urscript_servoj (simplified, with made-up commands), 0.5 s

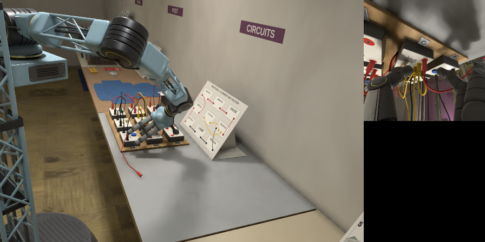R joints 83 85 54 101 137 -55 -14, 511 -251 76, -3 63 -77, -100 -3 2, 58, tips 0 -41 173, 30 119 162, 0 41 176, -30 120 160. Torso joints 706. Base. Camera -430 -1202 712, 72 58 -39, 65 -75 8
servoj([1.4556, 1.4841, 0.9439, 1.7667, 2.3871, -0.9535, -0.2530])
rq_move(157)
set_thumb([0.000, -0.041, 0.173])
set_index([0.030, 0.119, 0.162])
set_middle([0.000, 0.041, 0.176])
set_ring([-0.030, 0.120, 0.160])
set_torso([0.706])
set_base([0.000, 0.000, 0.0000])

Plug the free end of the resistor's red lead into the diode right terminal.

servoj([1.4676, 1.4690, 0.9591, 1.7611, 2.4010, -0.9799, -0.2620])
rq_move(138)
set_thumb([0.000, -0.047, 0.174])
set_index([0.030, 0.124, 0.158])
set_middle([0.000, 0.046, 0.176])
set_ring([-0.030, 0.124, 0.157])
set_base([0.000, 0.000, -0.0002])
